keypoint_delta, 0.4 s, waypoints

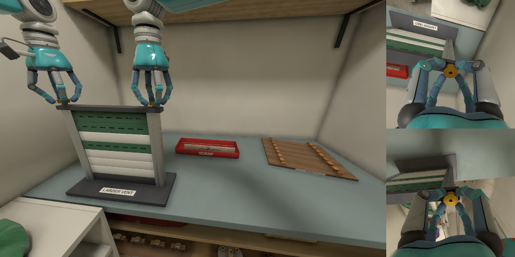R -104 54 349, -2 100 -1, 53 0 -85, 30, tips 0 -21 124, 22 0 123, 0 23 124, -22 0 123. L -381 54 382, -1 100 0, -63 0 -77, 30, tips 0 21 123, 22 0 123, 0 -23 123, -22 0 123. Base. Head -12 21. Camera 362, 0 36 93, 100 0 0

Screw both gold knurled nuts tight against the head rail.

R500500501521501484479500513t500503499i493500500m500493500r506500500 L501501500506499525492499476t500494500i494500500m500508500r502500500 B500500500
